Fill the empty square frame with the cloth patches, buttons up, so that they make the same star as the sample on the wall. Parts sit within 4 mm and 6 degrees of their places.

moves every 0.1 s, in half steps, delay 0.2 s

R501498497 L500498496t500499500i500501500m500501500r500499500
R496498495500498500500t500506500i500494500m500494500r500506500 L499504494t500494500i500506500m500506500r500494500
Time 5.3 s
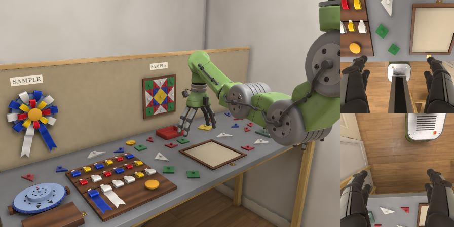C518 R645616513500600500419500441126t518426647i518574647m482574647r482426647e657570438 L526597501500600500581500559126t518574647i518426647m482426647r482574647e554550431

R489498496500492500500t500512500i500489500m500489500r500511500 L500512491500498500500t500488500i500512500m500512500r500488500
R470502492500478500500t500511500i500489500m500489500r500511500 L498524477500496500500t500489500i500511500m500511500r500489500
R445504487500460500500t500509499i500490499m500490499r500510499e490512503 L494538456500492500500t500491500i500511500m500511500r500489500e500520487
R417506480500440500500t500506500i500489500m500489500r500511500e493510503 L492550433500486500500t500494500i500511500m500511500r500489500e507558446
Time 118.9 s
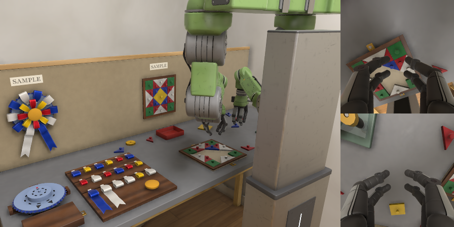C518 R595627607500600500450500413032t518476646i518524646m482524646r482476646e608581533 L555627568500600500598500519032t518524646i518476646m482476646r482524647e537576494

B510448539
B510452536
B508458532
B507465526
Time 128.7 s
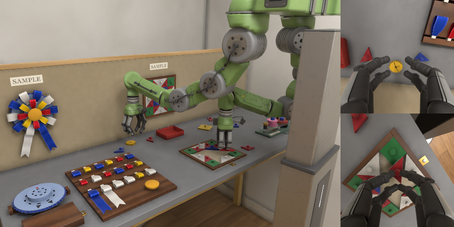C518 R561634539500600501497501400008t518488646i518513646m482507646r482496646e635590548 L455627566500600500429500429032t518524646i518476646m482476646r482524647e514572517

hold
hold
hold
hold
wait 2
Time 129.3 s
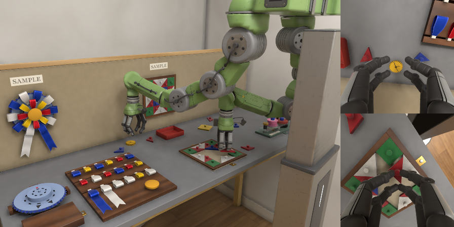C518 R561634538500600500497500400008t518488646i518513646m482507646r482496646e635591548 L455627566500600500429500429032t518524646i518476646m482476646r482524647e514572517

hold
R503500501
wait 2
R502500499t500511495i500486494
hold
R502500499
R498508501500502500500
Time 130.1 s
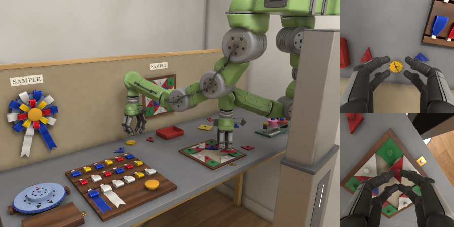C518 R561634538500600500497500400008t518489646i518513646m482507646r482496646e635591548 L455627566500600500429500429032t518524646i518476646m482476646r482524647e514572517

R496516502500504500500
R498518501
R500520500
R502518499
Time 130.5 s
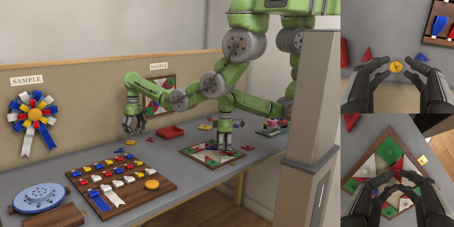C518 R560637538500600500495500400008t518489646i518513646m482507646r482496646e635591548 L455627566500600500429500429032t518524646i518476646m482476646r482524647e514572517

R504514498
R507508497
R509504496
R511502495
